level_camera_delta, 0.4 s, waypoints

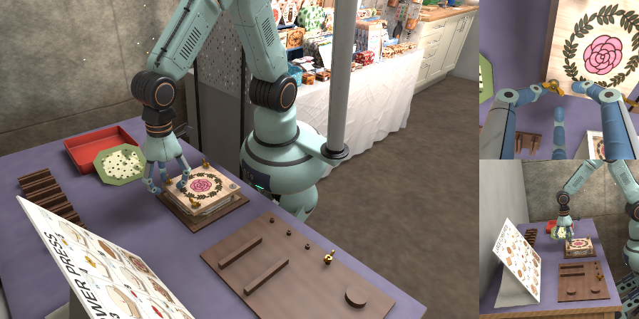R -182 495 647, 0 100 0, 41 0 -91, 45, tips 0 -28 146, 27 16 147, -28 16 146. Base. Camera 560, 1 54 84, 100 -1 0

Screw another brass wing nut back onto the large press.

R546501498500454500503t500496501i500500500m500500500 B500500500
